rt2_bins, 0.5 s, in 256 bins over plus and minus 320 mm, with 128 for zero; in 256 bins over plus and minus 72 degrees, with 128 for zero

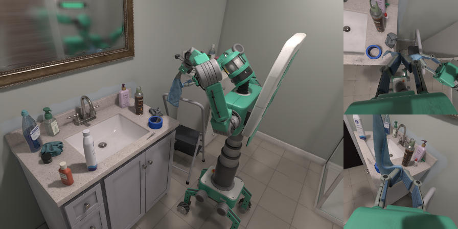R 452 34 1138, 61 72 -34, 76 -65 -2, 3. L 442 143 1237, 56 -17 -81, 15 -94 31, 2. Base. Camera -241 1243 1742, 46 -71 -53, -81 -58 7

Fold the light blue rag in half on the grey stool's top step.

0 121 111 139 122 139 96 255 122 119 126 133 121 125 254 128 128 128
